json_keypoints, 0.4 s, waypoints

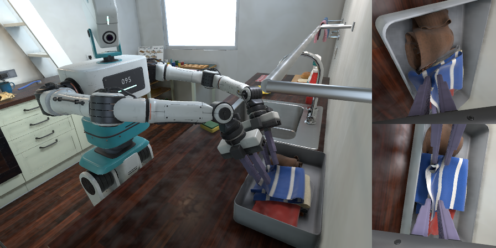R 708 -10 979, 49 17 -86, 86 3 50, 16. L 708 99 975, 48 -45 -75, 85 3 52, 16. Base. Camera 823 -566 1444, -52 73 -44, 83 55 -6
{"right": {"points": [649.6, -30.7, 1081.6, 692.9, -10.7, 970.1, 723.6, -9.5, 987.9]}, "left": {"points": [650.3, 153.7, 1065.7, 722.7, 99.8, 984.7, 692.4, 98.7, 966.1]}, "base": [0.0, 0.0, 0.000]}

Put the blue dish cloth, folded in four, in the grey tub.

{"right": {"points": [632.5, -35.3, 1105.3, 674.3, -15.3, 993.0, 707.7, -14.0, 1012.2]}, "left": {"points": [633.6, 169.6, 1086.8, 707.2, 115.8, 1006.5, 674.4, 114.6, 986.4]}, "base": [-0.1, -0.1, 0.000]}
